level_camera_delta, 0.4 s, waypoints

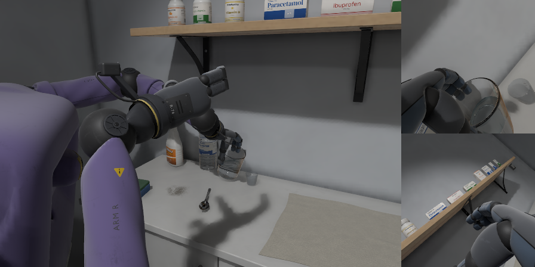R -13 62 517, 9 -6 99, 97 -20 -10, 83, tips 17 -11 104, 26 92 107, 7 92 107. L 87 344 884, 6 97 24, -61 23 -76, 69, tips 16 3 106, 26 -82 107, 7 -82 107. Camera 1237, -1 29 96, 100 2 0

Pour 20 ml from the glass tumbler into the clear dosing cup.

R500500500500500500500 L481506487487490486485t502481503i500522498m500511499
